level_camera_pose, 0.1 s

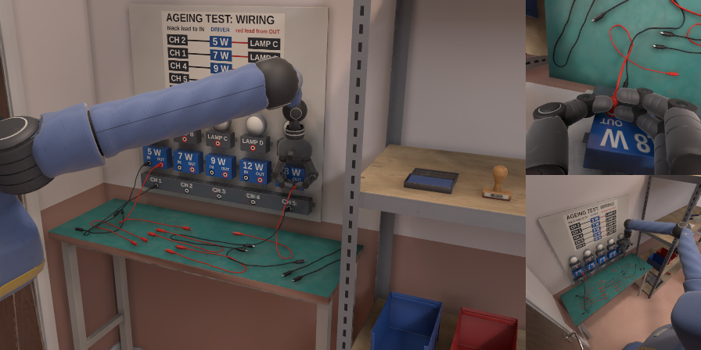R 106 622 1723, 3 100 8, -96 0 28, 3, tips 0 -13 159, 15 14 158, -15 12 162. Base. Camera 817, 0 32 95, 100 0 0
R527655681503600508404500528003t500500500i500500500m500500500 B500500500

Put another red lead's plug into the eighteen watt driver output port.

R527655681503600507404500528000t500506496i500498499m500492496
